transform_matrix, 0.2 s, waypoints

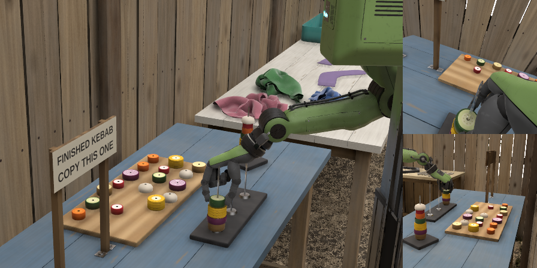R 312 -165 99, 15 31 -94, 90 -44 0, 21, tips 14 22 125, 15 71 126, 7 45 63, -10 43 55. Base. Camera 485 1280 802, -8 -93 -35, -100 8 3
matrix: 0.417 0.896 0.151 0.312 0.842 -0.443 0.306 -0.165 0.342 0.000 -0.940 0.099; gripper: 0.021; thumb: 0.014 0.022 0.125; index: 0.015 0.071 0.126; middle: 0.007 0.045 0.063; ring: -0.010 0.043 0.055
base: 0.000 0.000 0.000

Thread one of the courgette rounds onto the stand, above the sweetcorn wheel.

matrix: 0.416 0.897 0.151 0.312 0.843 -0.443 0.305 -0.165 0.341 0.000 -0.940 0.098; gripper: 0.025; thumb: 0.014 0.019 0.124; index: 0.015 0.074 0.126; ring: -0.010 0.042 0.056
